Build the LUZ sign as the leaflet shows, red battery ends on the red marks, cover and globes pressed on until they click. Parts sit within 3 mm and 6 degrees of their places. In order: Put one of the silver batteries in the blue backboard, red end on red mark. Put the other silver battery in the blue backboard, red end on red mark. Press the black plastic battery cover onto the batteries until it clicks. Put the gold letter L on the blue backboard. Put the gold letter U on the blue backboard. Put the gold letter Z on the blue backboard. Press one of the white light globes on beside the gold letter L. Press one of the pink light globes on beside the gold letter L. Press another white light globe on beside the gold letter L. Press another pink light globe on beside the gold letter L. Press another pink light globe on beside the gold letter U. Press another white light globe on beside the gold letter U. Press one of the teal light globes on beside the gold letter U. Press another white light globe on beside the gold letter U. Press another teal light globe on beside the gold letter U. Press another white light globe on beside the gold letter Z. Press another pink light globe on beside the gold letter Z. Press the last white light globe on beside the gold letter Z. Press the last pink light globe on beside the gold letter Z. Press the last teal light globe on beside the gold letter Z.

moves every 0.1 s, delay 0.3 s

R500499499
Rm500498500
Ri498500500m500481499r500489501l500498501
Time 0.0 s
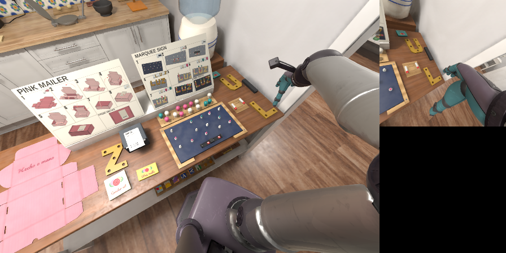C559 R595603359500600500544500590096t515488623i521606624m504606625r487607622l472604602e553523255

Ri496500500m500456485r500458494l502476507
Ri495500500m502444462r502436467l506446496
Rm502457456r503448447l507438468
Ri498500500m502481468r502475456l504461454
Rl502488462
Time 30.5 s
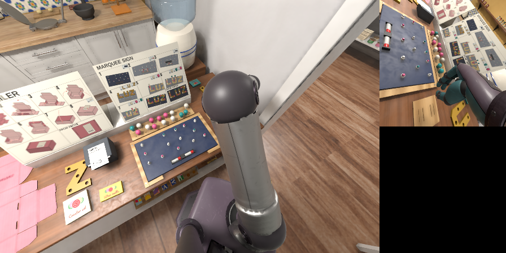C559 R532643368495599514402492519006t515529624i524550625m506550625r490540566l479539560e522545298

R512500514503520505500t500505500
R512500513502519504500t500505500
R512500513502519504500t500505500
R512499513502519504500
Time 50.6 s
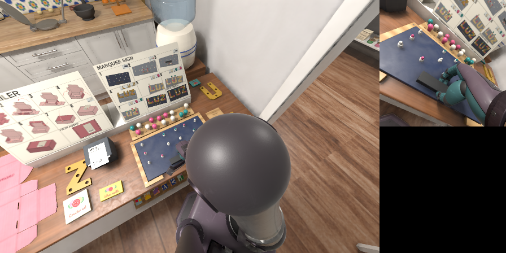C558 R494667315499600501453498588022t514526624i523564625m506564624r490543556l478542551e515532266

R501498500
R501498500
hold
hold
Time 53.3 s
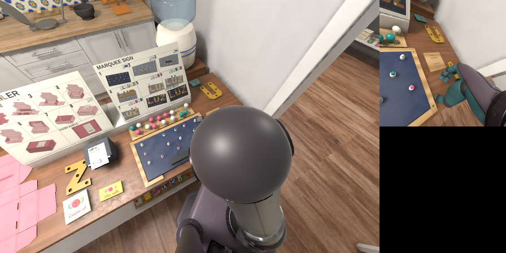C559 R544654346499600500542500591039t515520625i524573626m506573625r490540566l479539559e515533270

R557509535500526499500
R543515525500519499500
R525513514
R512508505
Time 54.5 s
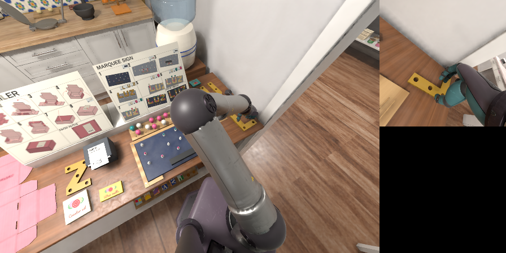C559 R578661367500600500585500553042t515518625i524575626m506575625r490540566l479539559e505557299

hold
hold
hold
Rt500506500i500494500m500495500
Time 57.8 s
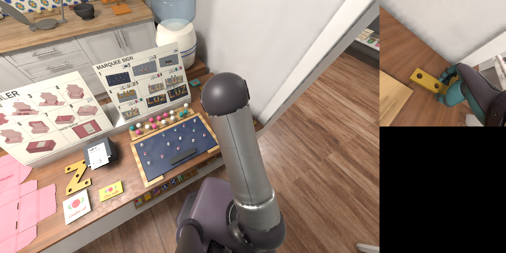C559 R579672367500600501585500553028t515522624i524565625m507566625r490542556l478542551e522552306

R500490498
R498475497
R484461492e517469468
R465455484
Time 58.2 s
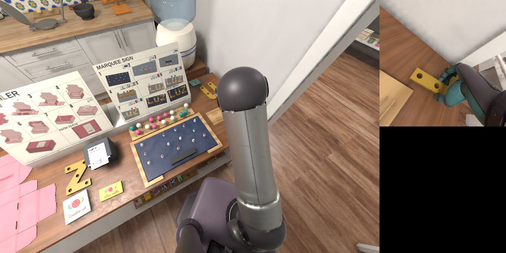C559 R578672367500600501585500553028t515522624i524565625m507566625r490543556l478542551e530549306

R445464476
R432478471
R425491468499501500500
R422497468
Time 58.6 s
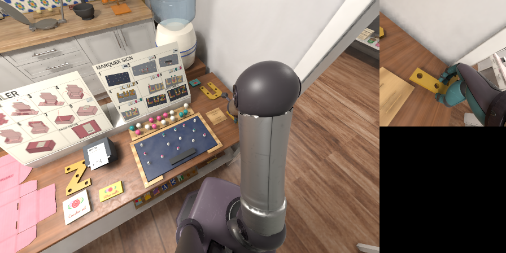C559 R572661364500600501585500553028t515522624i524565625m507566625r490543556l478542551e535540297

R422499467
R421500467500501500500
R422500466
R421500467
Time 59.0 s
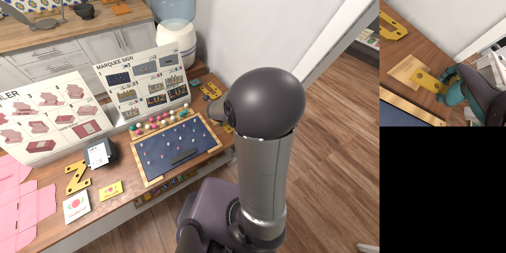C559 R548657355500600501585500552028t515522624i524565625m507566625r490543556l478542551e529535286

R422500466499501501500
R422500467
R422499467
R421500467500501500500
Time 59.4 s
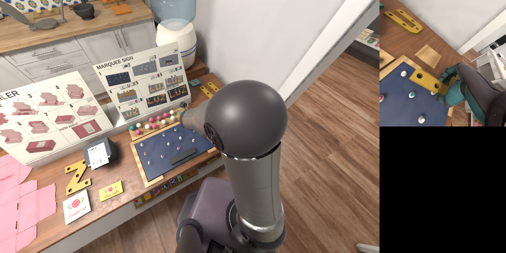C559 R523657345500600501586499551028t515522624i524565625m507566625r490543556l478542551e521534280

R421499467500501500500e471514496
R421500467
R422499467
R422500467
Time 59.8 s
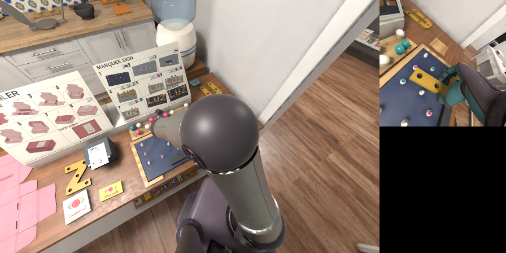C559 R497657334500600501587500550028t515522624i524565625m507566625r490543556l478542551e513536276

R423500467500501501500
R423502467
R434507472
R449514478
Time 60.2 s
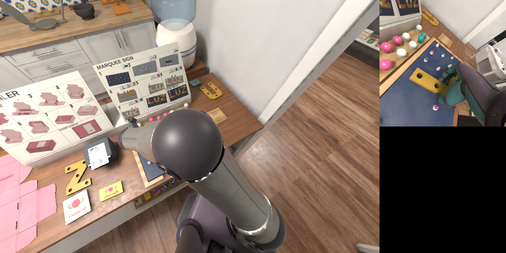C559 R471657324500600501587499550028t515522624i524565625m507566625r490543556l478542551e503542274

R469515486
hold
hold
hold
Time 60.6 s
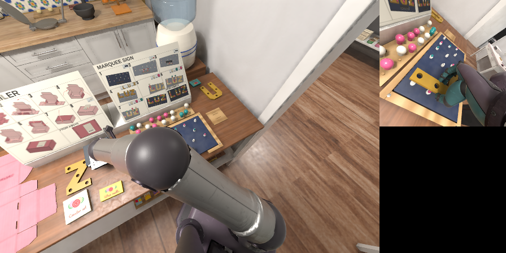C559 R450660315500600501587500549028t515522624i524565625m507566625r490543556l478542551e492551272

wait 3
R501499501
hold
hold
R502500501
hold
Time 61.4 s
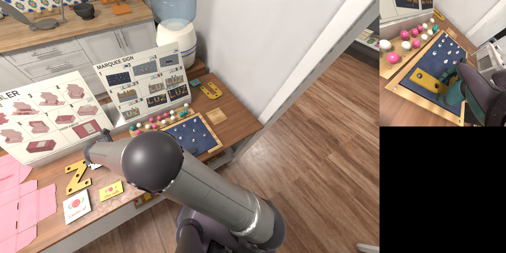C559 R448662314499600501587500549028t515522624i524565625m507566625r490543556l478542551e489554272

hold
Rt502526492m499488495r500500499
R501499499499501499500
R502500500499503499500
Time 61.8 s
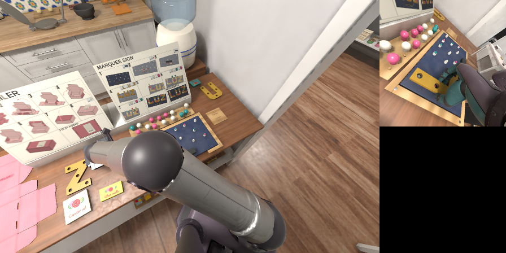C559 R448662315499600501587500549028t515522624i524565625m507566625r490543556l478542551e489554272

R503501501499504499500
R504505501
R503508500
R502509500
R501508500
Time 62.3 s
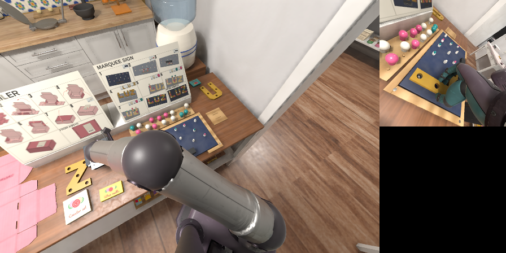C559 R448662315500600500588500547028t514523624i524565625m506566625r490543556l478542551e489555273

R501506500
R502504500
R501502500
R500501500
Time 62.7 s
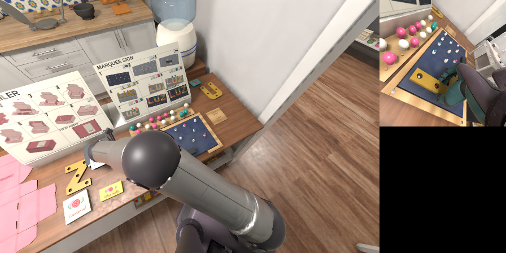C559 R449665315501600500589500545028t514523624i524565625m506566625r490543556l478542551e488556274

hold
R500501499
R501501498
R502501498
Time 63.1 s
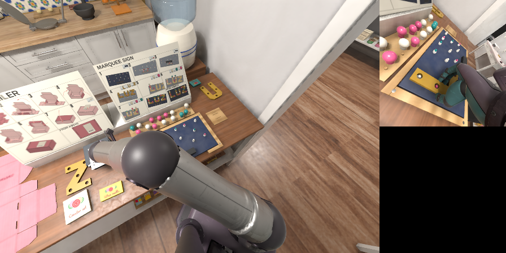C559 R449666315501600500589500546028t514522624i524565625m506566625r490543556l478542551e487557274

R502501499
R502502501
R501503501
R501504500
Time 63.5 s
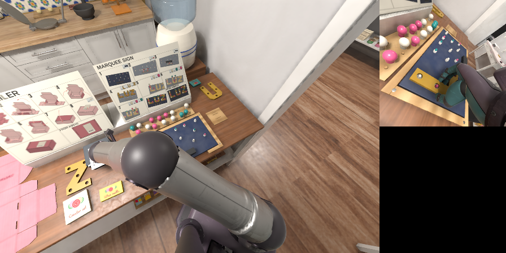C559 R449666315501600500589500546028t514522624i524565625m506566625r490543556l478542551e487557274

R501504500
R501503499
hold
hold
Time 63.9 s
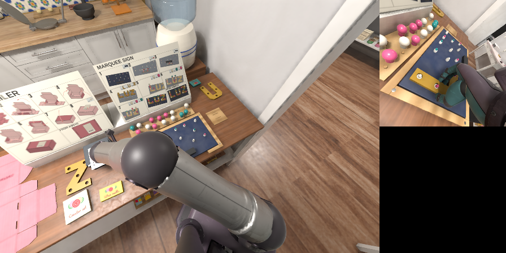C559 R449667315501600500589500546028t514522624i524565625m506566625r490543556l478542551e487558274

R501501500t502518496i499492498m500492497
R501500500t500504499i500498499m500498499
Rt500498500i500502500m500501500
Rt500496500i500504500m500504500
Rt500496500i500505500m500505500
R501497500
R502484501t500497500
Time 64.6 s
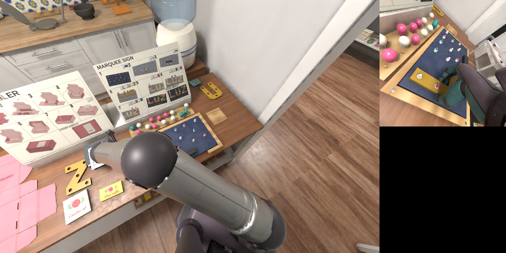C559 R449668315501600500589500546031t514521624i524566625m506567625r490543556l478542551e486558274

R505469504i500502500m500501500r500500501
R515459519500499500500t501502500i500502500m500501500r500499502l500499501
R528458536m500501500r500498506l500498505
R540470553500498500500t501503500r500499504l500499504
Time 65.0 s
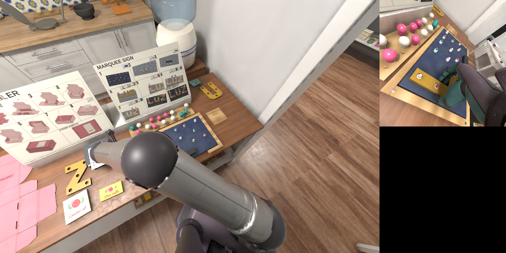C559 R449667315501600500589500546039t514517624i524571625m506572625r490543556l478542551e487557274

R548483563m500501500r500499503l501499506e527487524
R552494567500498500500r500498503
R553498568500498500500r500498504l501499504
R553499568500497500500l500500502
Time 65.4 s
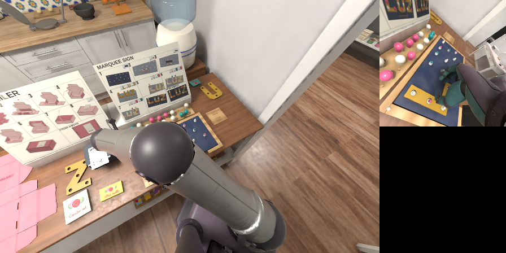C559 R456654324500600500588500547039t514519624i524573625m506573625r490541560l478540554e494550275

R552498568
R552498568501497500500r500501501l500500501
R552499568r500501501
R553499568501497500500
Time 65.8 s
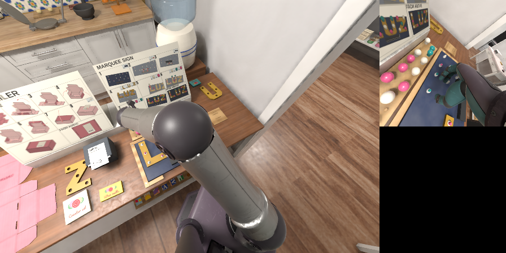C559 R472653346500600499587500549039t515520624i524573625m506573625r490539564l479539559e502548284

R553499568
R553499568501498500500r500500501
R552499567501498500500e523519537
R552499567501497500500
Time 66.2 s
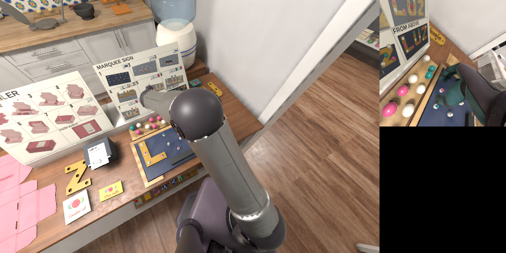C559 R489653369500600499586500551039t515520624i524573625m506573625r490540565l479539560e508550293

R552499568
R552499568501497500500
R552499567
R552501566501498500500
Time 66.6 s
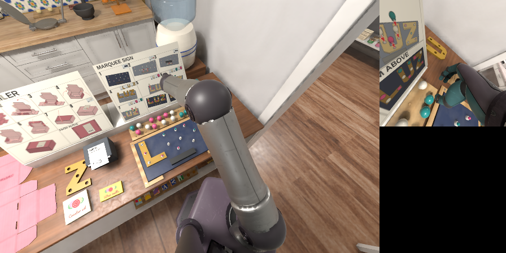C559 R505653391501600499585500553039t515520624i524573625m506573625r490540566l479539560e515555305

R550504563501498501500
R541512552
R529519536
R515517519
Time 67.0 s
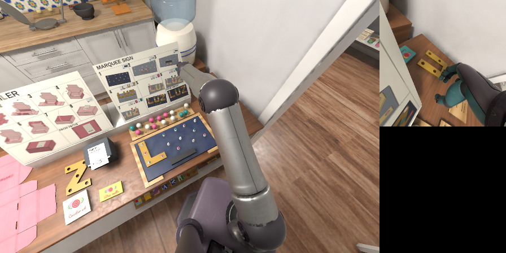C559 R522653414501600499583500556039t515520624i524573625m506573625r490540566l479539560e523566317

R506510508
hold
hold
hold
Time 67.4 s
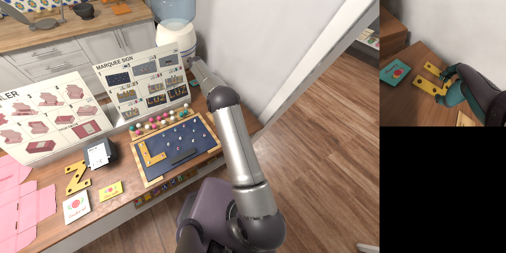C559 R533658428500600499582501557039t515520624i524573625m506573625r490540566l479539560e530581326

hold
R500499498
R500507498t500497500i500504500m500504500
R500521498500499500500
R500533499
R500537499
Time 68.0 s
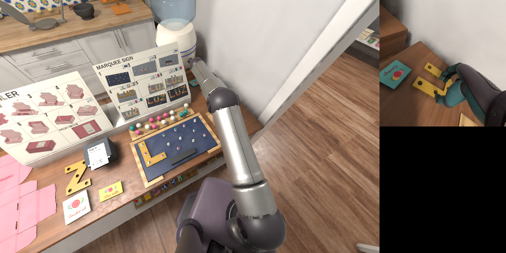C559 R533659429500600500582500557039t515520624i524573625m506573625r490540566l479539560e530582327

R500530499
hold
R500506498501500500500
hold
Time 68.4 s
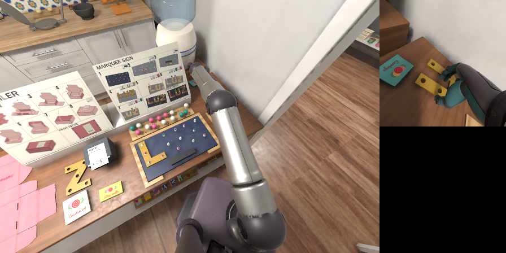C559 R533668429500600500582500557045t514517624i524577625m507577625r490540566l479539560e529587328

hold
hold
hold
hold
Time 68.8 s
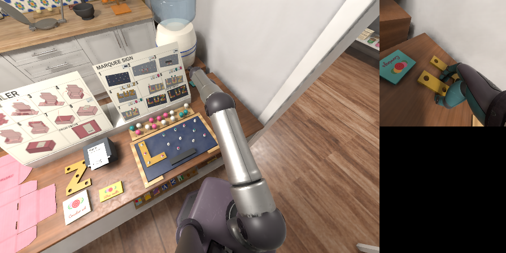C559 R533672429500600500582500557045t514517624i524577625m507578625r490540566l479539560e529589329

Rt501505500i500495500m500495500
hold
Ri500495500
R501500499t500504500i500495500m500495500
Rt500504500i500495500
Ri500495500m500495500
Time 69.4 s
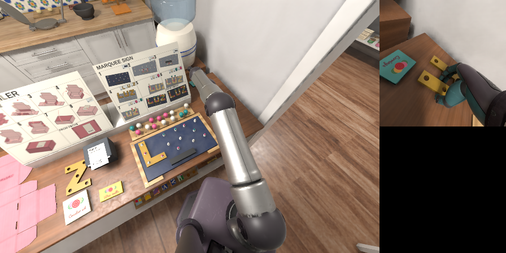C559 R533672429500600500582500557038t515520624i524573625m506573625r490540566l479539560e529589329

Rt500504500i500495500m500495500
Rt500499500i499500500m500498500
Rt501509498i499496499m500497499r500500499l500500499
Rt501519495i498491497m499493497r500500497l500500497
Rt502527492i498487496m499489495l501500497
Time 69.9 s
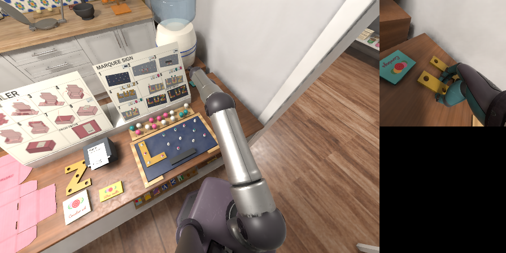C559 R533672429500600500582500557032t515522624i524568626m507568625r490540566l479539560e529589329

Rt502525493r500500497
R502492498t502525493i499487497m500489496r500500497l501501497
R506478499
R513465490r500500497
R521459474r500500497l500500498e510443482
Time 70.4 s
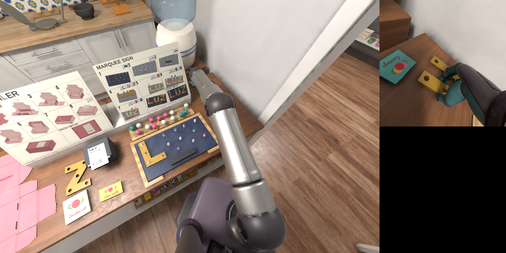C559 R533672429500600500582500557029t515524624i523568625m506568625r491540563l479539557e529589329

R522464453
R515477435500501500500r499501497l500500498
R499488426
R481495424499502499500
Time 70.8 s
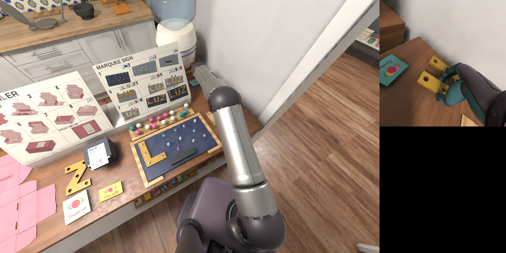C559 R537663425500600500582500557028t514524624i524567625m507568625r491540559l479540554e531580326

R465497427499502499500r500501499l500501499
R454497431499503500500
R447497434500503500500e474476464
R444496437500503500500t503525492r500502499l500501499
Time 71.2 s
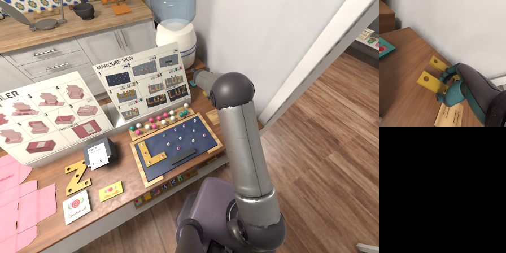C559 R536658403500600501583500556028t514524624i524567625m507568625r490540557l479540552e528558314

R442497438
R442496439499502500500
R442497439499502500500
R442496439499503500500
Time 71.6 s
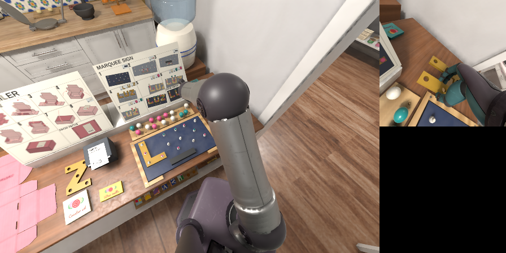C559 R520657382500600501584500554028t514524624i524567625m507568625r490542556l478542551e520549301

R442497439
R442497439500503500500
R442499439
R443502440500502500500
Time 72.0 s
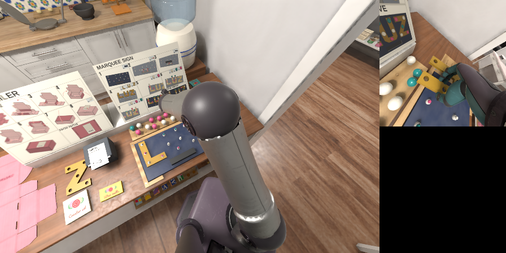C559 R501657362500600501586500552028t515524624i524568626m507568625r490543556l478542551e513544291

R450508446e479508485
R461516458499501500500
R475518472499501500500
hold
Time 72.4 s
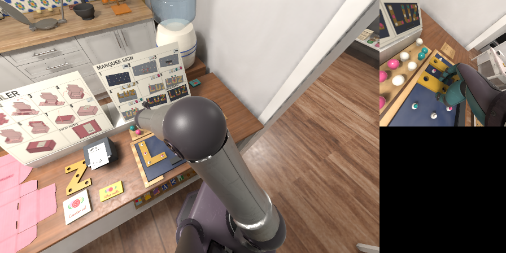C559 R482657343500600501587500550028t515525624i524568626m507568625r490543556l478542551e506544282

R496506494
R500501498
hold
hold
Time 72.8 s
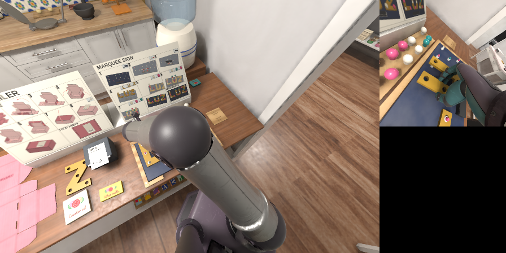C559 R474661334500600500587500549028t515525624i524568626m507568625r490543556l478542551e500547279

Rt504524493i498487496m499488496
R501500500
R501503500501501499500
R502507499501502498500
R501509499501503498500
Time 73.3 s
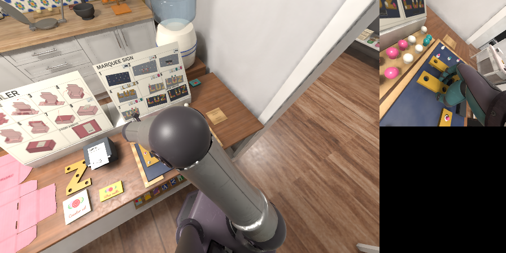C559 R474662334500600500587500549028t515524624i524568626m506568625r490543556l478542551e500547280

R501509499501502499500
R501506500
R502504500
R502502500
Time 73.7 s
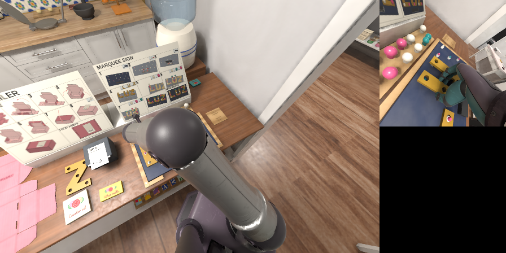C559 R474664334502600501588498547028t516524624i524568625m506568625r490543556l478542551e499548280

R500501500
R500502499
hold
R500501498
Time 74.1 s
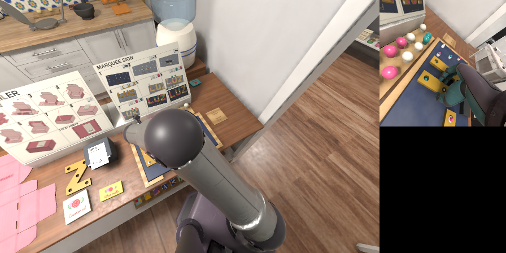C559 R474665334502600501588498547028t516524624i524567625m506567625r490543556l478542551e497549280

R501501498t502525492
R502501499
R502502500
R501503500
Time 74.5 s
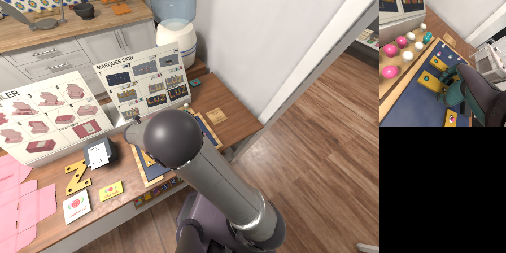C559 R474666334502600501588498547028t515524624i524567625m506568625r490543556l478542551e497550280

R500504500
R500504499
R501503499
R501502499
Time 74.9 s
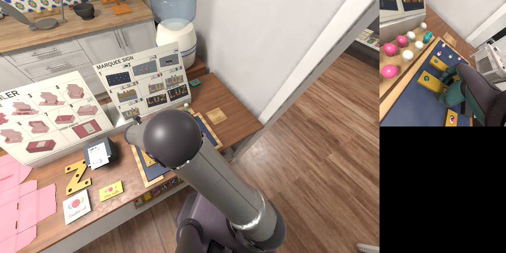C559 R474667334502600501588498547028t514524624i524567625m506568625r490543556l478542551e497550281

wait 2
Rt501514497i499493498m500493497
R501500499t500501500i500499500m500499500
Rt500498500i500502500m500502500
Rt500496500i500504500m500504500
Rt500496500i500504500
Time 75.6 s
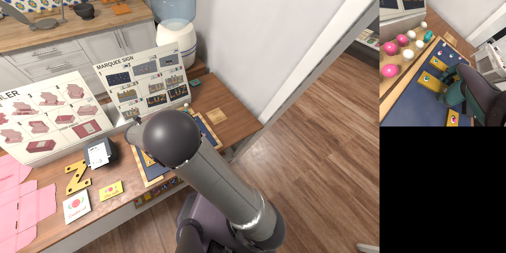C559 R474668334501600501589498546029t514524624i524568625m506568625r490543556l478542551e496551281

R500498499m500503500
R499486499500498500500t500496500
R495471497500494500500
R480460491500485500500t501500500r500500503l500499503
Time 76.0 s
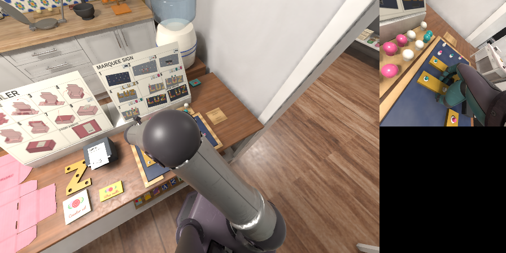C559 R474668334502600501589498546036t515521624i524572626m506572625r490543556l478542551e496551281

R463458483500475500500r500499504
R448469477500467500500r500498507l501498506
R440480474500463500500l500499503
R439490474500462500500r499500503l500500503
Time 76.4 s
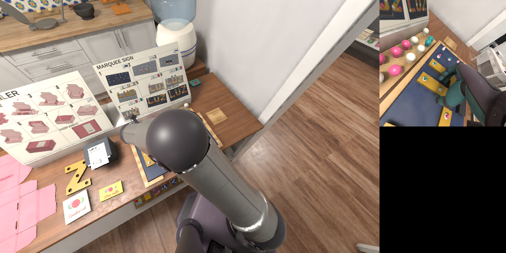C559 R471659332501600501584498554039t515519624i524573626m506573626r490543557l478541552e499547278

R440493474500462500500r500500502l500500502
R442495474500462501500r500500502
R442495474500462501500r500499503
R444496475500463501500l501500501
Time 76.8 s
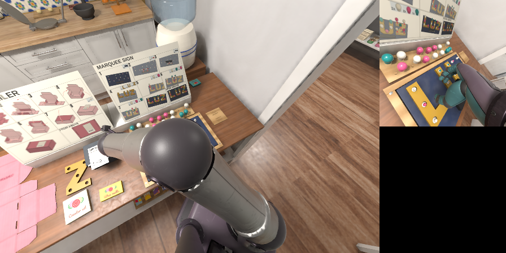C559 R452653325501600501555498583038t515519624i524573626m506573626r490541563l478540557e500544272

R444496475500462500500
R446496477500462500500
R446495477500462500500l500499501
R446496477499462501500
